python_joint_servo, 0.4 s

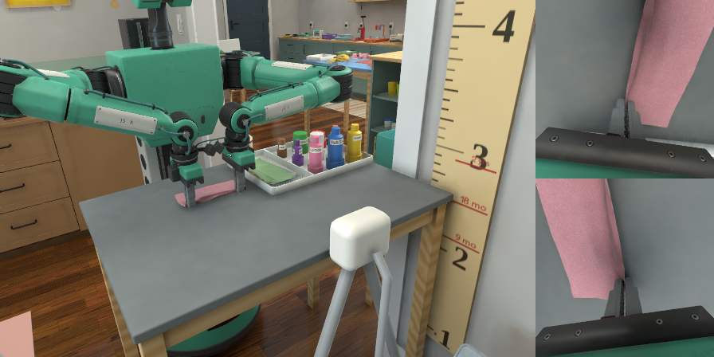R joints 107 34 -117 121 97 -68 -7, 448 -121 15, -7 0 -100, 100 -2 -7, 4. L joints 87 25 -95 114 89 -85 -1, 452 29 14, -6 0 -100, -100 1 6, 3. Torso joints 515. Base. Camera 1348 -435 489, -77 48 -41, 55 83 -5
right.servo_j([1.861, 0.595, -2.049, 2.120, 1.692, -1.188, -0.123])
right.gripper.move(0.004)
left.servo_j([1.522, 0.430, -1.659, 1.995, 1.547, -1.487, -0.016])
left.gripper.move(0.003)
torso.move(0.515)
base.move(0.000, 0.000, 0.000)

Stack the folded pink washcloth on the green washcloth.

right.servo_j([1.857, 0.597, -2.051, 2.124, 1.688, -1.185, -0.120])
right.gripper.move(0.006)
left.servo_j([1.520, 0.431, -1.661, 1.999, 1.544, -1.485, -0.013])
left.gripper.move(0.005)
torso.move(0.516)
